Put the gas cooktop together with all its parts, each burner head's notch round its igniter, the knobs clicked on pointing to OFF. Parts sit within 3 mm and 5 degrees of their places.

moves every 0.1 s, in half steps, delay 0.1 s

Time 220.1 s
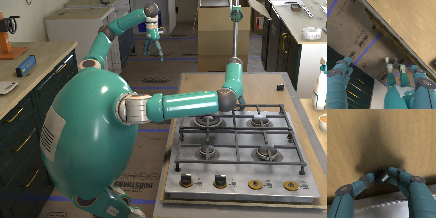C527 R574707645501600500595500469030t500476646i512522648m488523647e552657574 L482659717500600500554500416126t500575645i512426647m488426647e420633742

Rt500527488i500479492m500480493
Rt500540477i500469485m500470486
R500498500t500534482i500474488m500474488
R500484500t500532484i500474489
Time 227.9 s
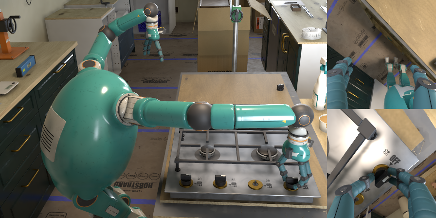C527 R597694498497600496562498422029t500476645i512522647m488523647e524639510 L482659717500600500554500416126t500575645i512426647m488426647e421633742

R501472498t500494500i500507500m500507500
R504456497501506498500t500493500i500507500
R508448497501518498500t500495501i500505500m500504500
R510462493501538498500i500502500
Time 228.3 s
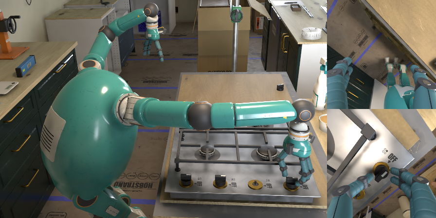C527 R597687497498600496559498420042t500470645i512529647m488529647e526639512 L482659717500600500554500416126t500575645i512426647m488426647e421633742

R510482493503556499500e521500521
R509490491503566499500e519500520
R511490490502568496500
R510496489502566496500
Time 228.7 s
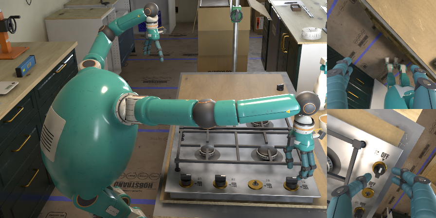C527 R599682496498600500521500402044t500469646i512530647m488530647e530640516 L482659717500600500554500416126t500575645i512426647m488426647e420633742

R511494492502560496500
R508494493499544497500
R507496494498530499500
hold
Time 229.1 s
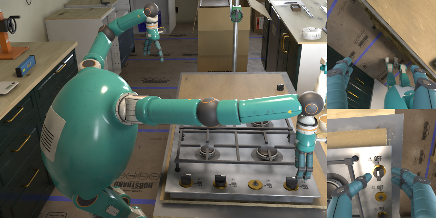C527 R601681494500600501482501402044t500469646i512530647m488530647e534640520 L482659717500600500554500416126t500575645i512426647m488426647e420633742

R502500501500504500500
hold
hold
hold
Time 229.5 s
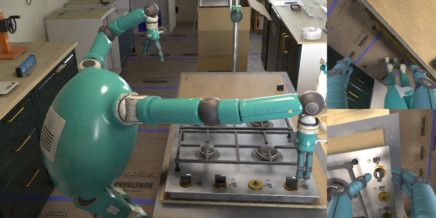C527 R601681494500600501477501403044t500469646i512530647m488530647e534640520 L482659717500600500554500416126t500575645i512426647m488426647e420633742

B503503503
B508509508
B514516514
B520522519
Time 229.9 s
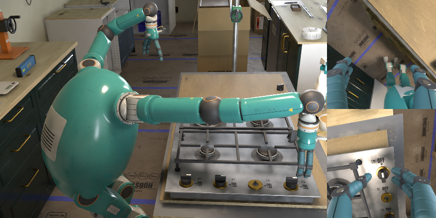C527 R604681502500600501480501402044t500469646i512530647m488530647e537640527 L480658722500600500556500417126t500575645i512426647m488426647e418633747

B525526524
B528530527
B530533530
B531535532
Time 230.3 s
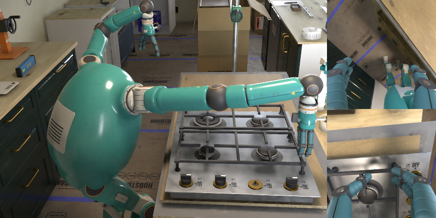C527 R615682534500600501488501401044t500469646i512530647m488530647e545640554 L474659744500600500563500422126t500575645i512426647m488426647e409633764

B531536532
B531535531
B530533530
B527530527
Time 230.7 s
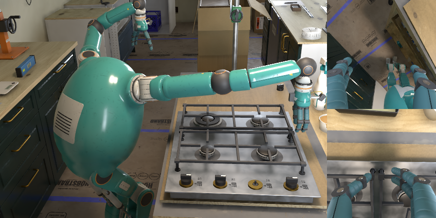C527 R624681574500600501497501400044t500469646i512530647m488530647e552640586 L463659769500600500570500429126t500575645i512426647m488426647e397633782

B524526523
B519521519
B514515514
R500502496 B508509508
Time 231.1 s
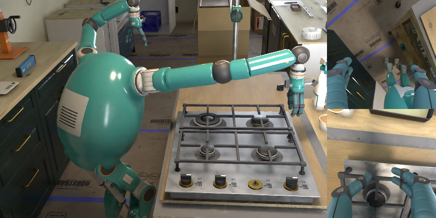C527 R627681599500600500503500400044t500469646i512530647m488530647e555640607 L455659785500600500574500433126t500575645i512426647m488426647e388633793

B504504504
B508503506
B519507514
B532514523
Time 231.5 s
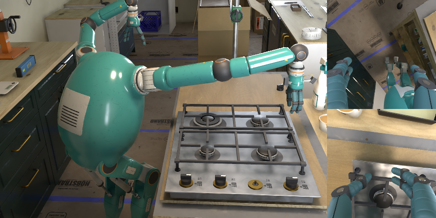C527 R629681607500600501506501400044t500469646i512530647m488530647e557640615 L453658788500600501576500435126t500575645i512426647m488426647e386633797

B543520531
B551523537
B555525540
B556526541
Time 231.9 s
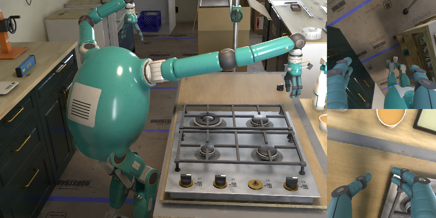C527 R641681653500600501516501401044t500469646i512530647m488530647e568640651 L446659814500600500582500443126t500575645i512426647m488426647e379633814

B555525540
B550523536
B543520532
B533515525
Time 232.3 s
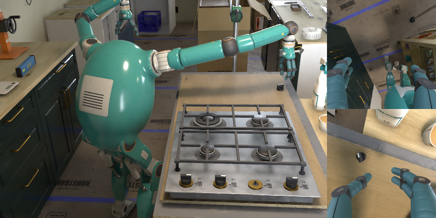C527 R647682701499600500527500404044t500469646i512530647m488530647e575640691 L435659840500600500588500453126t500575645i512426647m488426647e368633832

B522509516
B510504507
hold
hold
